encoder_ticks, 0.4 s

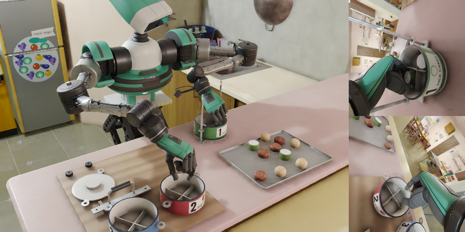R joints 91 38 -74 61 93 -58 -33, 693 -207 103, 18 -5 -98, 65 75 8, 12, tips 15 27 125, 15 66 125, 6 43 74, -10 40 66, -22 39 60. L joints 93 56 -95 141 39 -93 59, 404 159 41, 14 43 -89, -95 31 0, 21, tips 15 -22 124, 15 -72 125, 6 -43 71, -10 -40 63, -22 -39 57. Torso joints 260. Base. Camera 1362 -645 701, -76 47 -45, 53 85 -1
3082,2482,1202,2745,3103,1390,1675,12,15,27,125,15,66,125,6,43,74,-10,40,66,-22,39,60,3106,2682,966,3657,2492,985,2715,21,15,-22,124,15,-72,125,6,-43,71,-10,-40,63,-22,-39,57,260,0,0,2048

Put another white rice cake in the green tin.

3082,2482,1202,2745,3103,1390,1676,12,15,27,125,15,66,126,6,43,75,-10,40,66,-21,39,60,3107,2682,966,3657,2492,985,2715,24,15,-19,124,15,-75,125,6,-43,71,-10,-40,63,-21,-39,58,260,0,0,2048
